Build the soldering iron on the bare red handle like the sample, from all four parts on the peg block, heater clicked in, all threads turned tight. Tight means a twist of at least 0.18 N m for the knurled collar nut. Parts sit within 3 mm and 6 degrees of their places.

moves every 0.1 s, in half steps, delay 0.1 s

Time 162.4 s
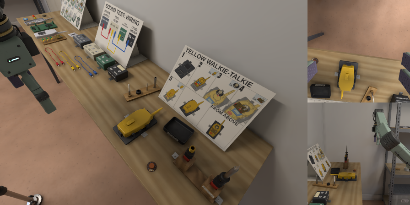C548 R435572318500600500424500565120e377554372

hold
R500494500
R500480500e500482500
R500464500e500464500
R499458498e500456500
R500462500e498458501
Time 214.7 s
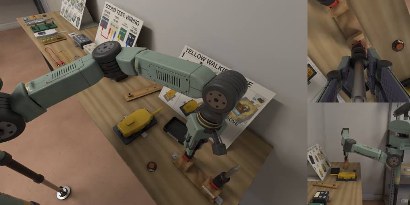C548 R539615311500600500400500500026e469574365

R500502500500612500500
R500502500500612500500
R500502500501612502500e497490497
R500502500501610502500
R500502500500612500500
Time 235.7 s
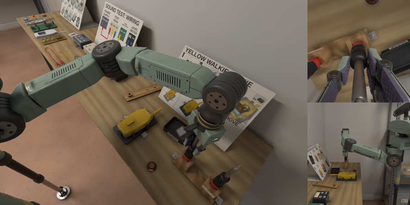C548 R539616310500600500483500598026e470575365

R500502500500598500500
R500502500500600500500
R500502500500580500500
R500502500500540500500
hold
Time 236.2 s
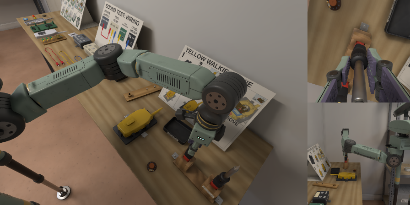C548 R539616310500600500551500586026e470577365

R501500502500502500500
hold
hold
R500500500500502500524
hold
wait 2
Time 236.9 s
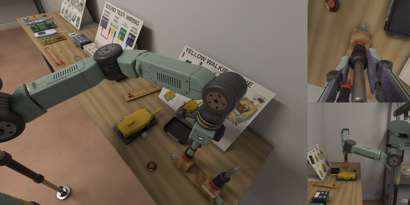C548 R539617311500600500552500586033e470577365

R500500500
hold
hold
hold
R500492500
R500476500
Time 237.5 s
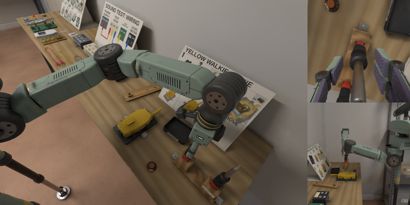C548 R539616311500600500552500586050e470577365

R500452500
R500428500
R500410500
R500400500
R496408501
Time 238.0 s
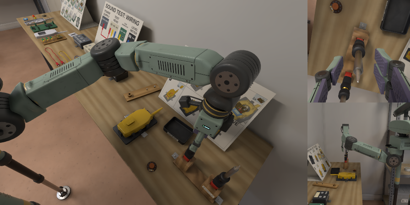C548 R539599311500600500552501586050e470567359

R490422506
R475444516
R449466530
R432482540
R427488547
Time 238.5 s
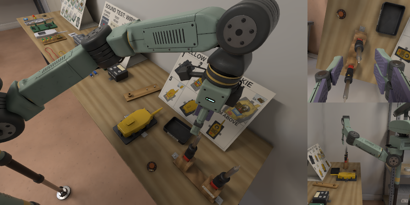C548 R531583315500600500552500586050e463560365

R437492538
R452496527
R473498515
R490500506
hold
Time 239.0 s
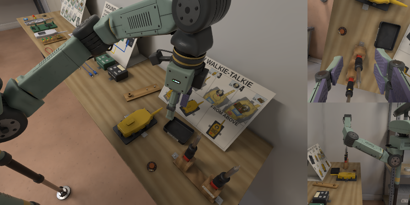C548 R519581323500600500552500586050e456560374

hold
hold
hold
hold
hold
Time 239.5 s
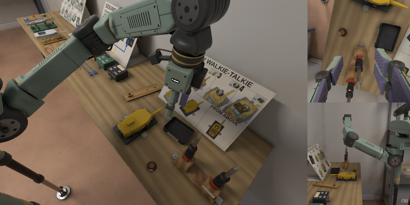C548 R519581323500600500552500586050e456560374

hold
hold
hold
hold
hold
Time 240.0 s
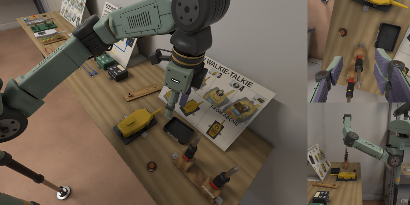C548 R519581323500600500552500586050e457560374

done
